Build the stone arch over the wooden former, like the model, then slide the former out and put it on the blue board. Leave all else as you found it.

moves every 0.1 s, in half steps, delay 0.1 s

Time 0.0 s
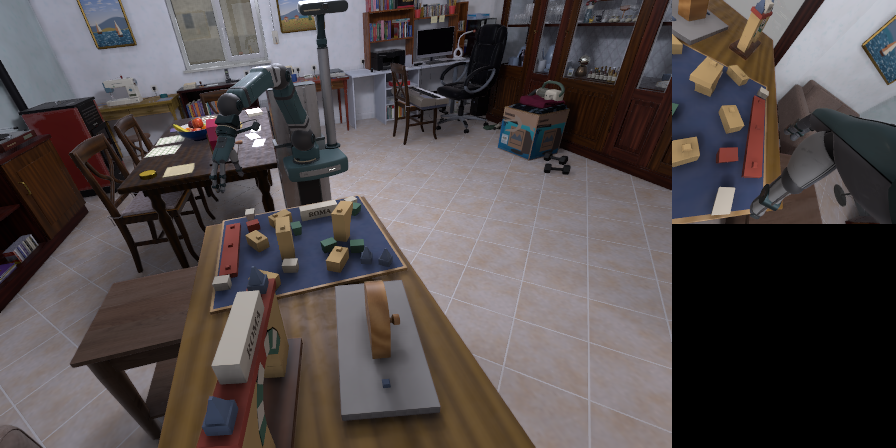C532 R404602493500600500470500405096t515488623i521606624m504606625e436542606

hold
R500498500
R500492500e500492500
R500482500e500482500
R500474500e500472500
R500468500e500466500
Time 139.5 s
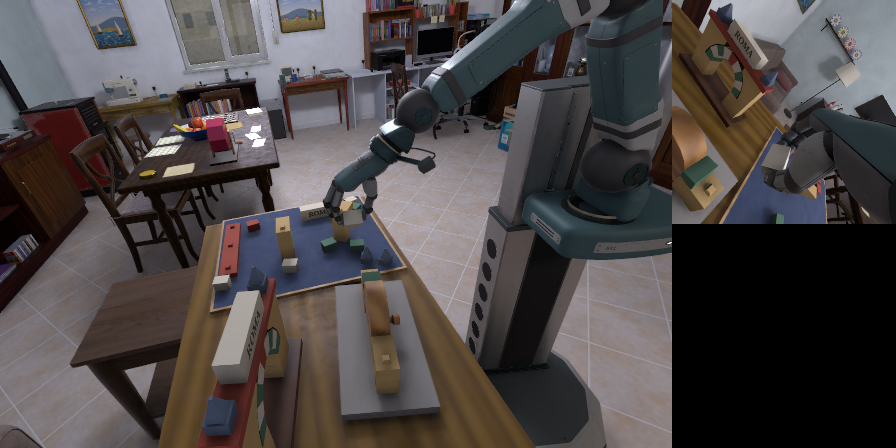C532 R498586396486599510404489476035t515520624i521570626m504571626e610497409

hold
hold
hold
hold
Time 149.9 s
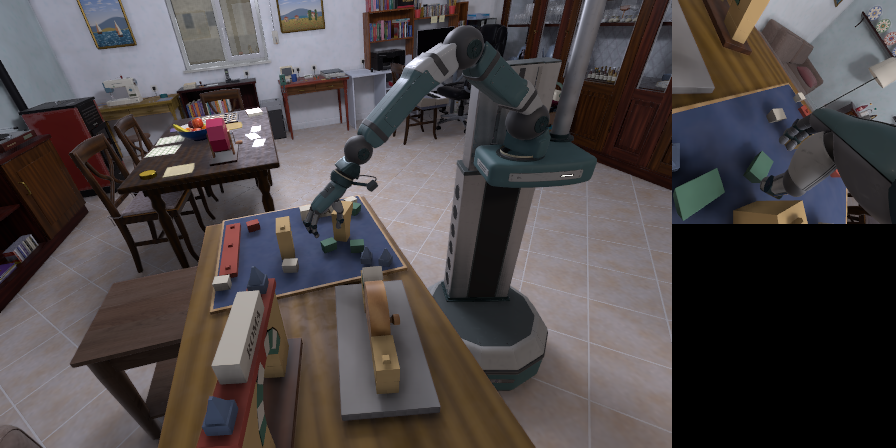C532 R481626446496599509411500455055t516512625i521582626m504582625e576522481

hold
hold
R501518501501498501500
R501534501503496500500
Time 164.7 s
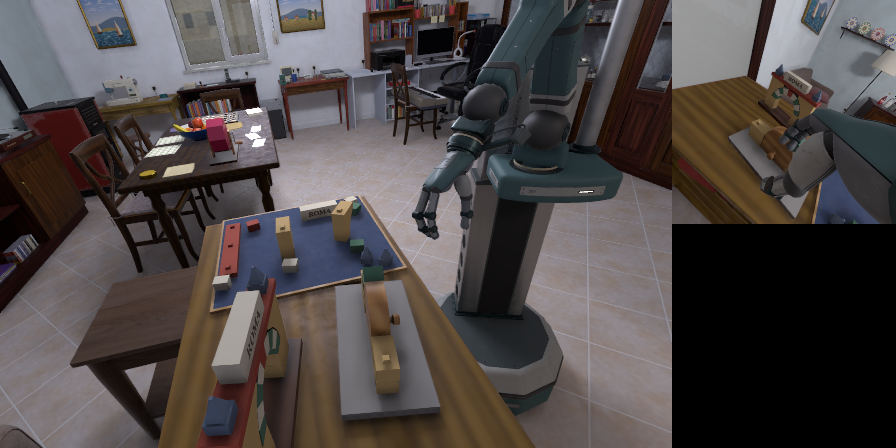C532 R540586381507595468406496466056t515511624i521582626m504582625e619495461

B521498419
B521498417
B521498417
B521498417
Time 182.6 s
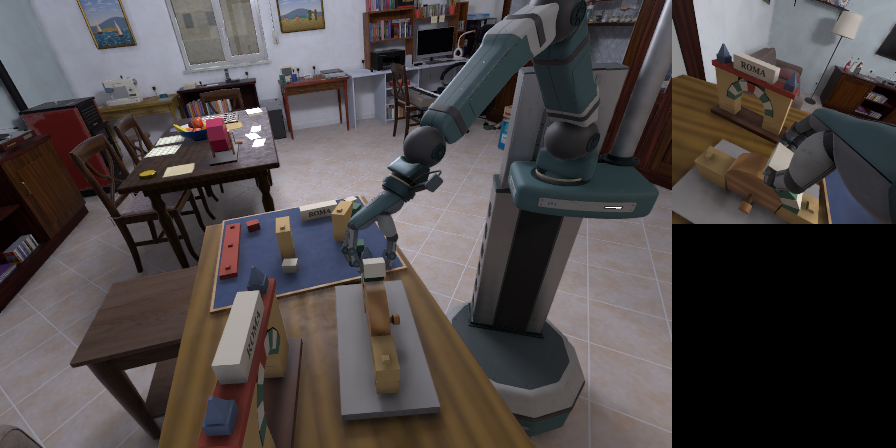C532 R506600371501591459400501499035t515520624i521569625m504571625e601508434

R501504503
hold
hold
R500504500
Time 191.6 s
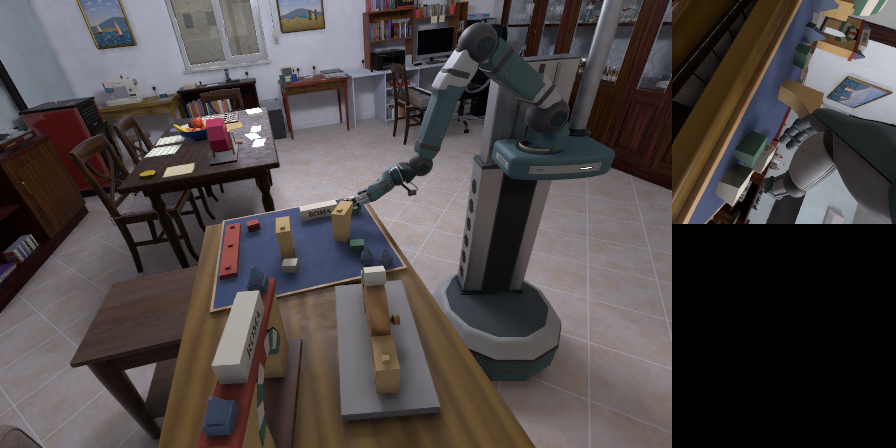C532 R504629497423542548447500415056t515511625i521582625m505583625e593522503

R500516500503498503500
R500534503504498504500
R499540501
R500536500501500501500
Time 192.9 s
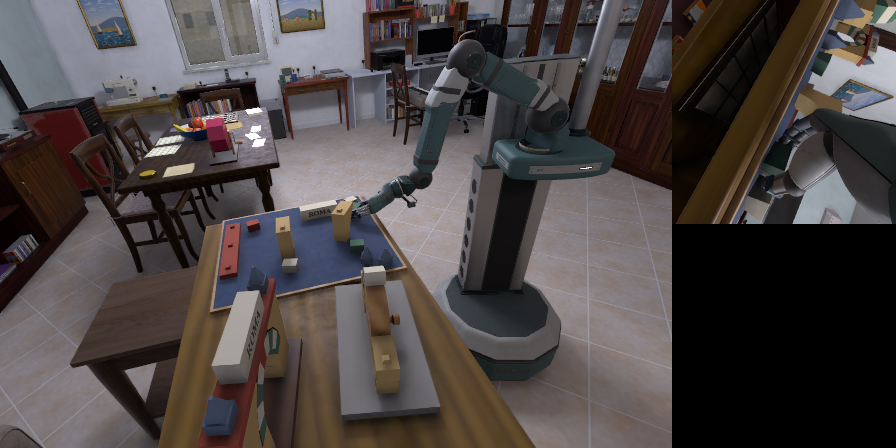C532 R504640498422539548448500415050t515514625i521579625m505579625e586531502

Rt500504500i500495500m500495500
Rt500504500
Rt500504500i500496500m500495500
Rt500504500i500496500m500495500
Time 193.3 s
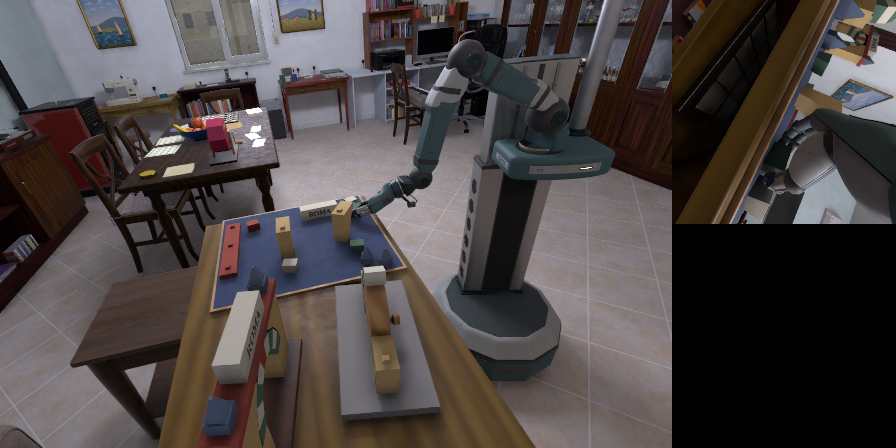C532 R504640498422539548448500415040t515518625i521574625m505574625e586531502

Rt500501500i500496500
Rt500504499i500499500m499500500
Rt500510498i500497499m500499499
Rt501516497i500494499m500497499
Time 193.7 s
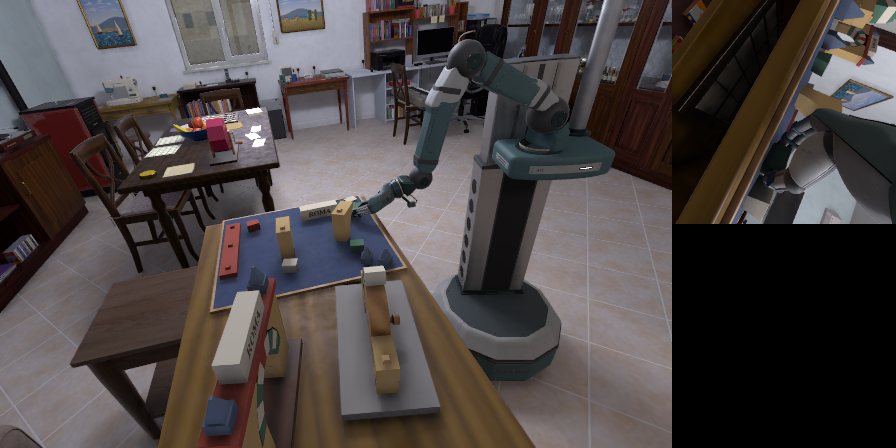C532 R504640498422539548448500415037t515519625i521571625m504572626e586531502

R500498500i499492498m500496498
R500486500t501514497i499490498m500494498
R500468500
R500448497501498499500
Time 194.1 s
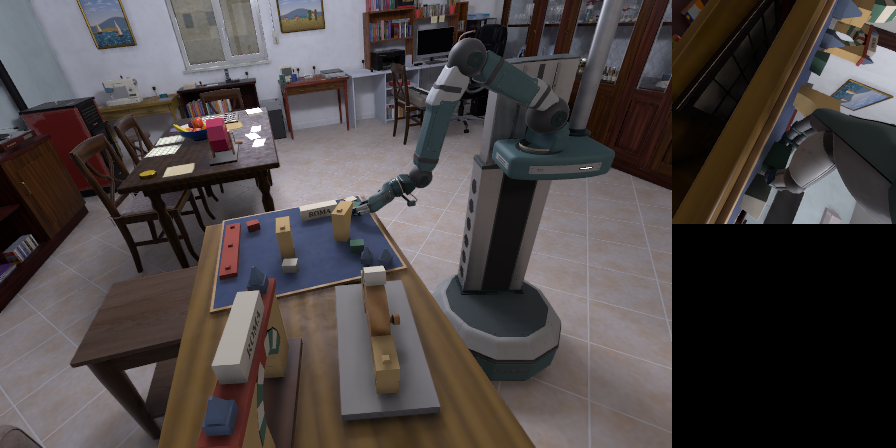C532 R504638498422539548448500415035t516522624i521572625m504572625e587530502

R500436494504498496500m500494499
R496428487510494491500
R494424478515490484500
R494430473520488480500
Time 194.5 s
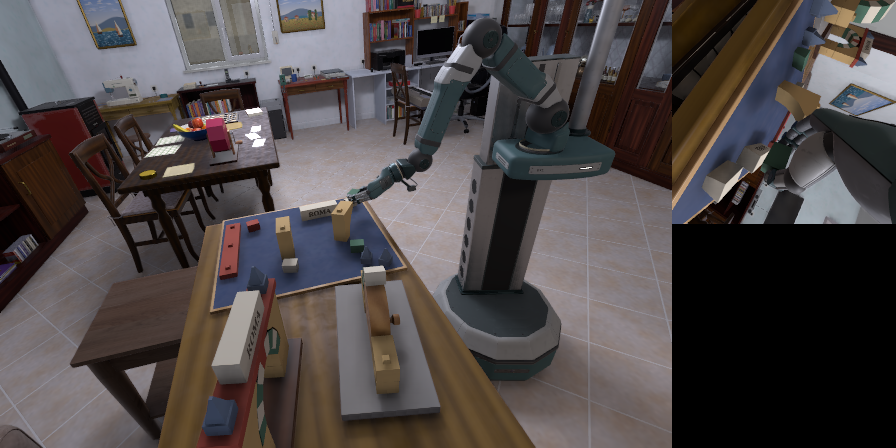C532 R503622495422541547452510413035t516521624i521571625m504571625e599516502

R495440470523486477500
R493450468521484476500
R498458467521484476500
R500464467521482476500
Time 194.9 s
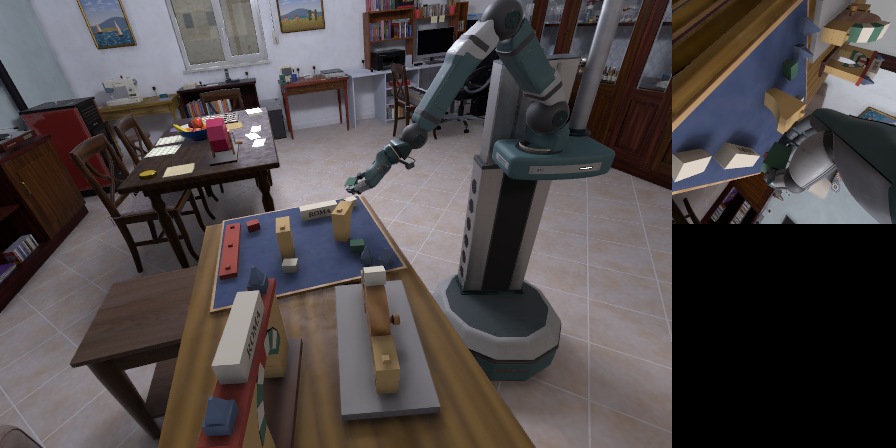C532 R502612489424546546464529411035t516521624i521571625m504571625e606510502

R503466468523480477500
R505466469521480479500
R506466468520480477500
R508468466520480477500t500514497
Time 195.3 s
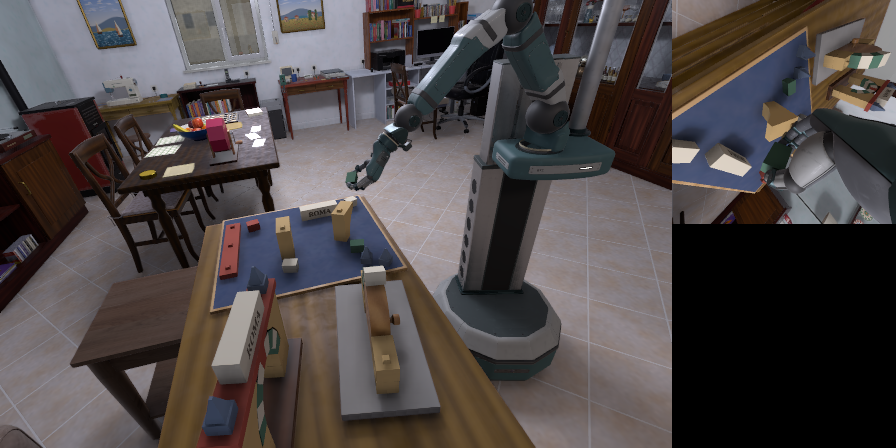C532 R503604482426551543484548414035t516521624i521571625m504571625e611507500

R509468468520480477500
R512468471520478477500
R512468471518478478500
R514468471517478477500
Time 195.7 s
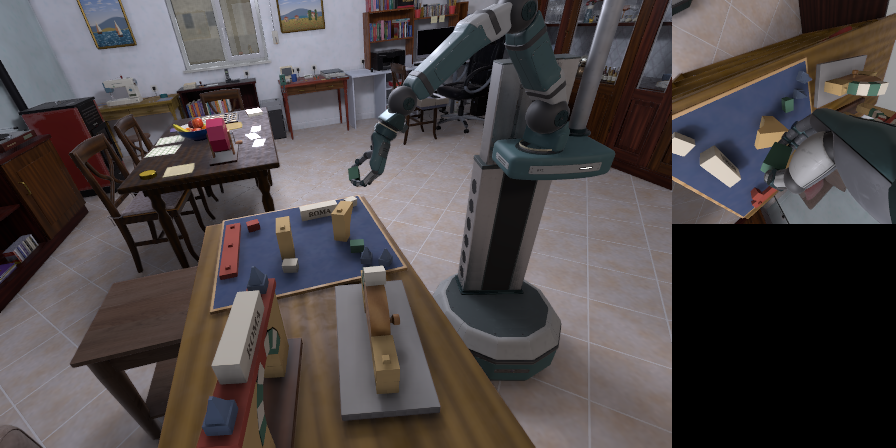C532 R505597475429558539507562421035t515521624i521571625m504571625e613506498

R514468471517478477500
R514468471517476477500
R516470473515476478500
R519468473515476478500
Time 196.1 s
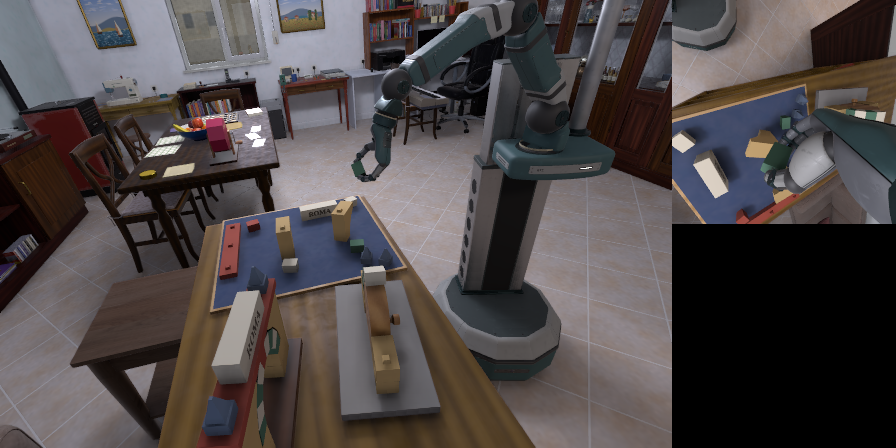C532 R509591469432565535531568433035t515521624i521571625m504571625e612507496

R520468474514476477500
R520468474514476477500
R520470474514474477500
R520468474513474478500
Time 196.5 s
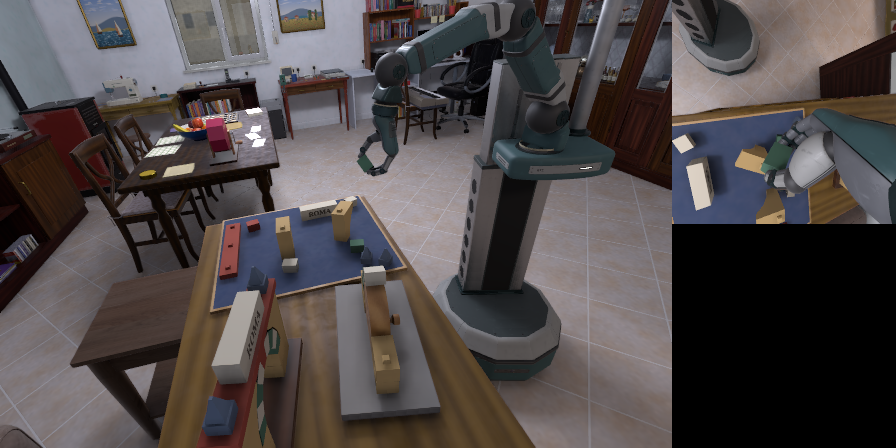C532 R513584463438573530554567449035t515521624i521571625m504571625e609510492

R520468474511476477500
R520470477511478477500
R518474478510478478500
R518476481508480482500
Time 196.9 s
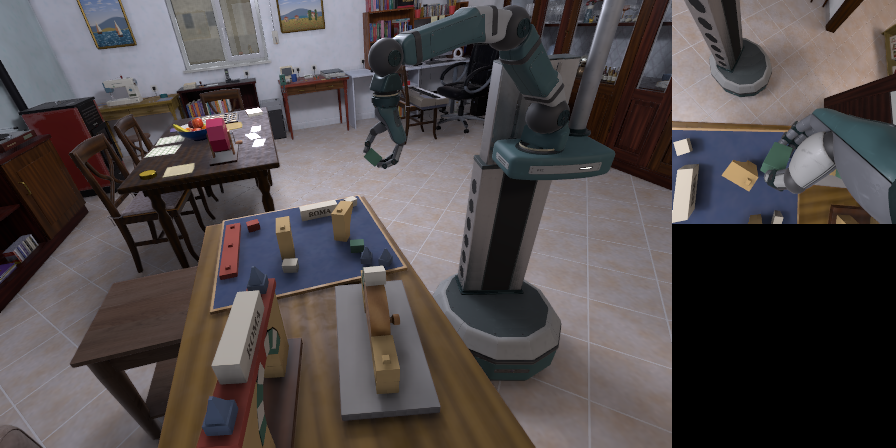C532 R518577457447581525575559468035t515521624i521571625m504571625e604516487

R517478483507482483500
R514480485505484485500
R511484488505486488500t499514497i500491498
R509488489503490489500
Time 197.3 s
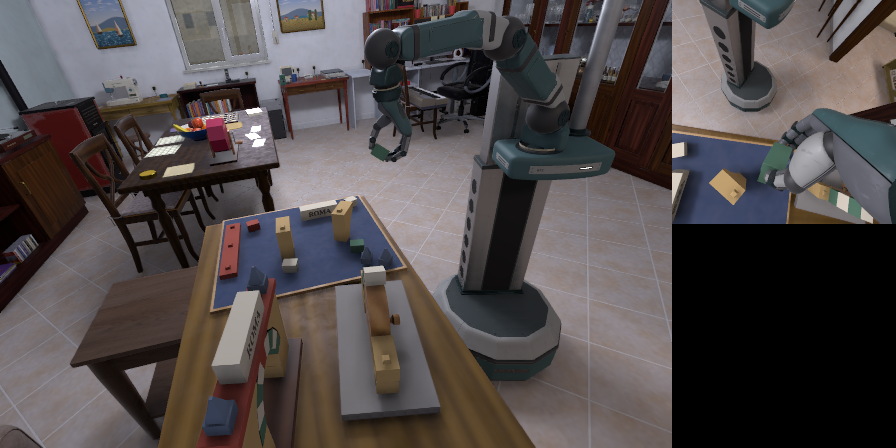C532 R521573453453585523583552480035t515521624i521571625m504571625e601519484

R509490492503492492500
R504496496
hold
hold
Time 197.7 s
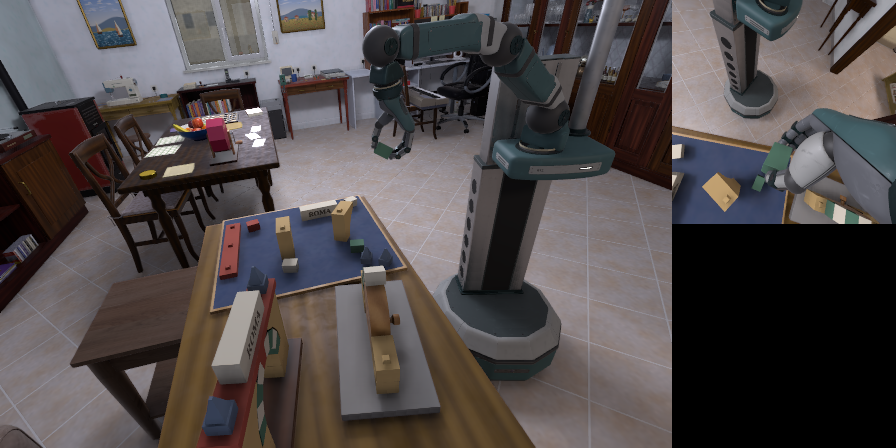C532 R523572452456587522586548485035t514521624i521571625m504572625e599522482

R500498500 B502500499
B508500498
B516500496
R500502497501500499500 B524500493
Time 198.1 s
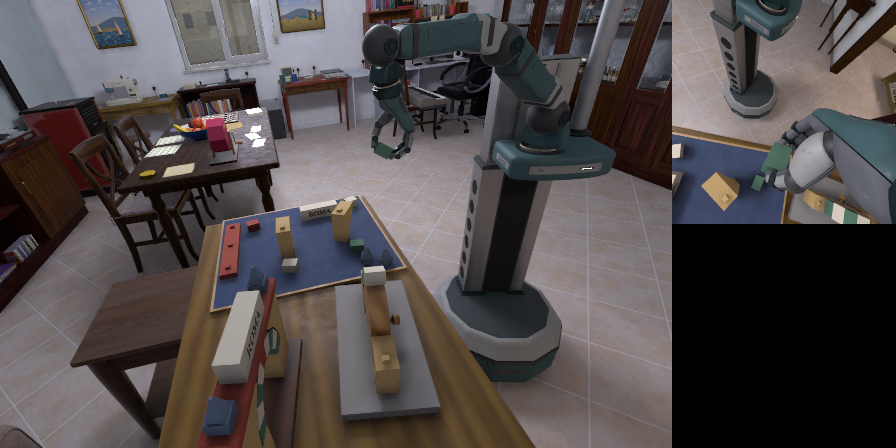C532 R523571450456587522586548484035t514521624i521571625m504572625e599523481

Rt502514497 B532500489
B539499487
R500500497 B546499486
B552499487
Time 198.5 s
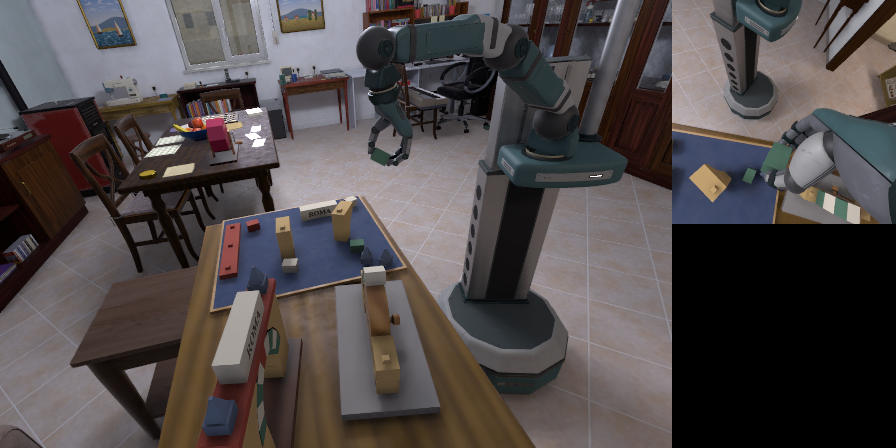C532 R519571438457587524586547481035t515521624i521571625m504572625e595523464

B558499486
B563499484
B565499484
B568499483
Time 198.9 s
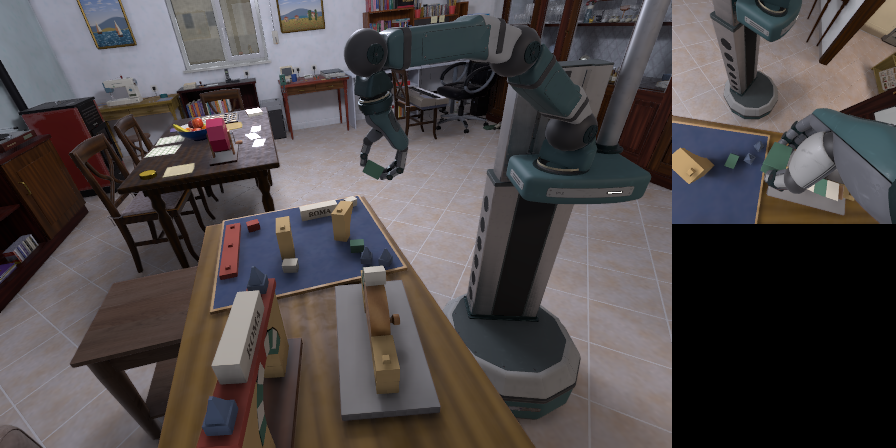C532 R512572417458587526585547477035t515521624i521571625m504572625e590523441

B570499482
B571499482
B570499482
B569499482
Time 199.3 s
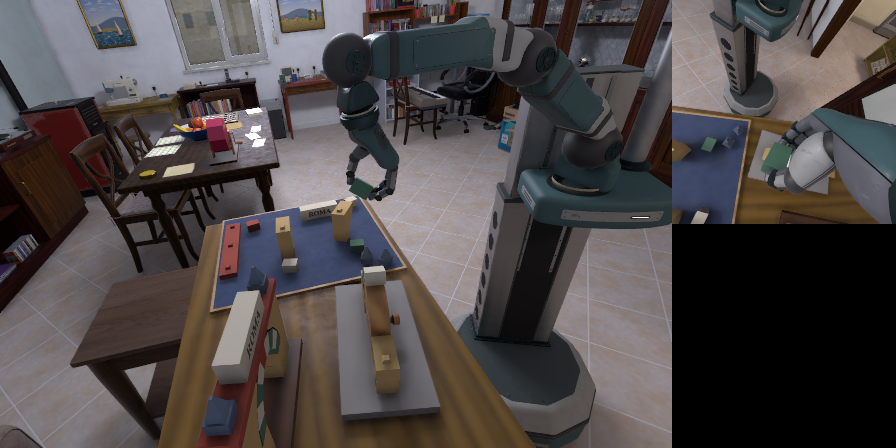C532 R503571395460587529584547473035t515521624i521571625m504572625e582523414

B566499483
B563499484
B559499485
B554499487
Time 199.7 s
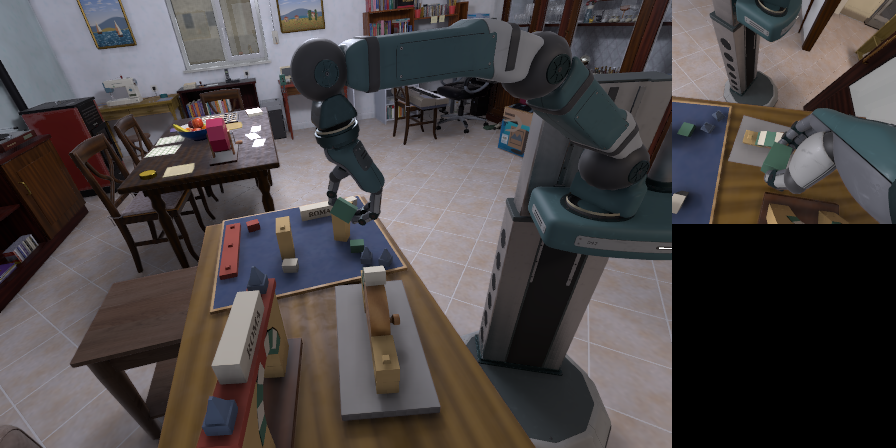C532 R494572375462587531582547469035t515521624i521571625m504572625e574523390

B548499489
B541499491
B534499492
B526500494
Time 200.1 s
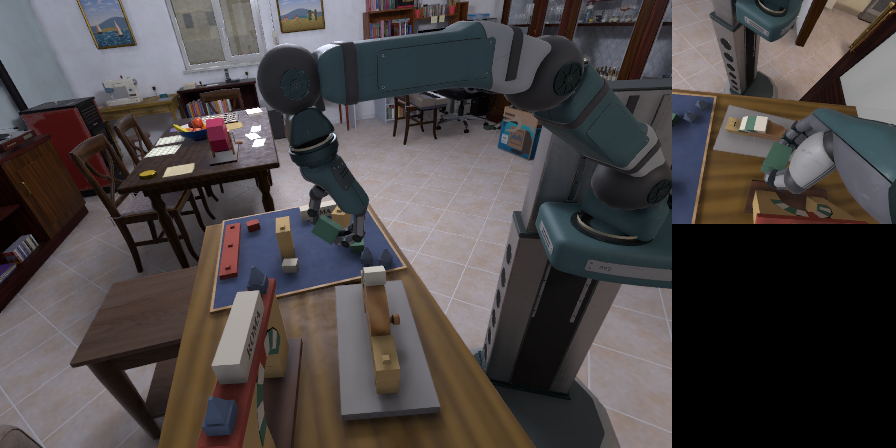C532 R488572363462587532581547466035t515521624i521571625m504572625e569523377

B518500497
Rm501493497 B510500498
hold
hold
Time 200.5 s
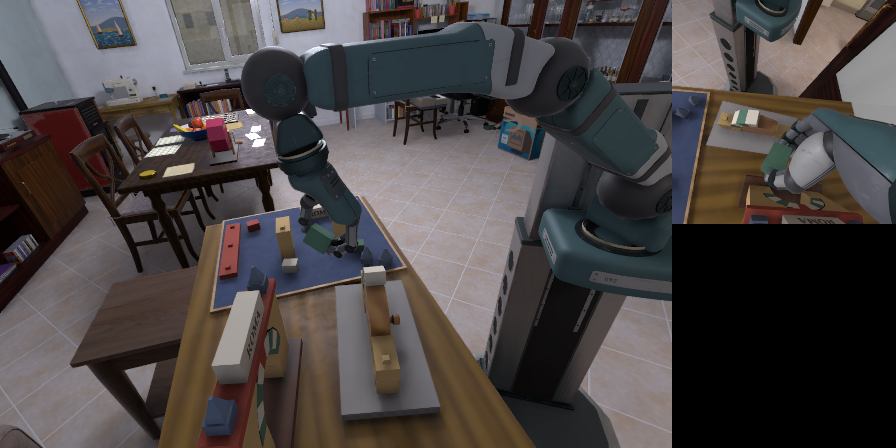C532 R486572358463587532581547465035t515521624i521571625m505571625e566523370

hold
hold
hold
B503500499
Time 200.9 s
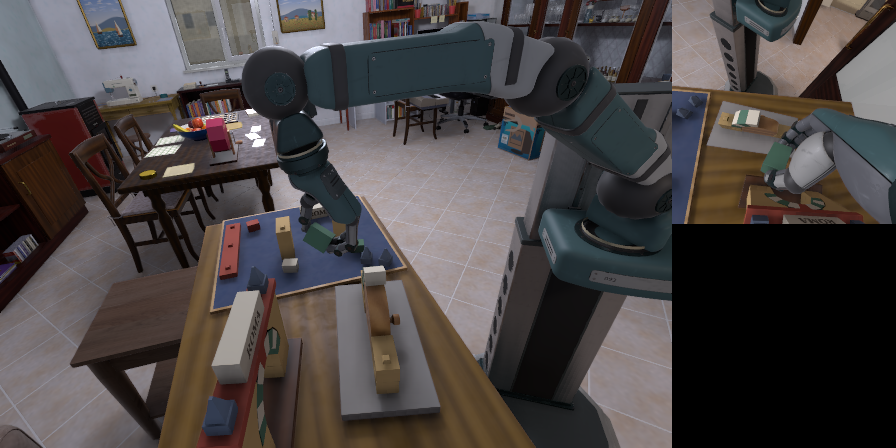C532 R486572358463587532581547465035t515521624i521571625m505571625e566523370

B512500498
B521500497
B521500497
B511500498
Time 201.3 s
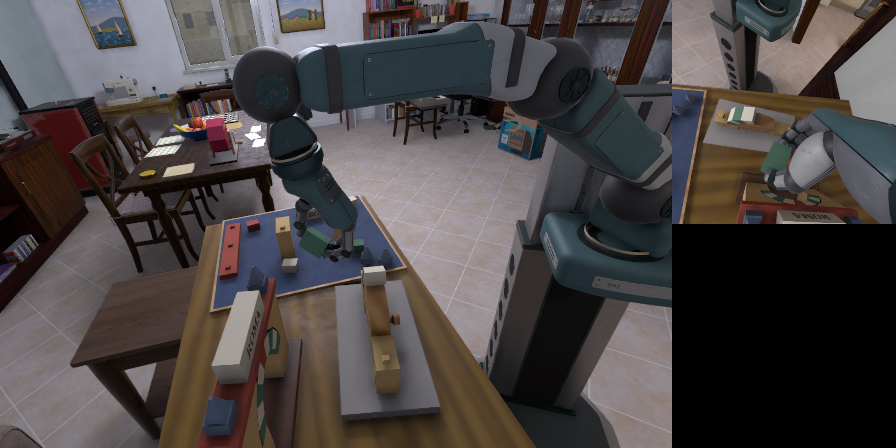C532 R483572352463587533581547465035t515521624i521571625m505571625e564523364

hold
hold
hold
hold
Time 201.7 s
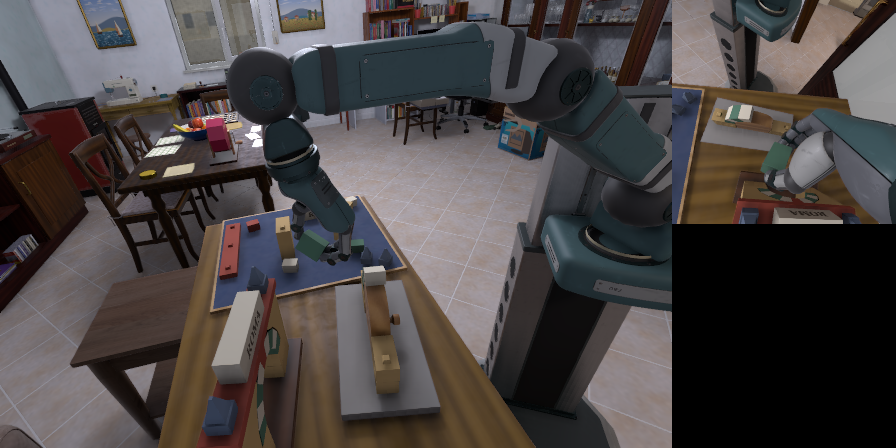C532 R483571353463587532581547465035t515521624i521571625m505571625e564523364

hold
hold
hold
hold
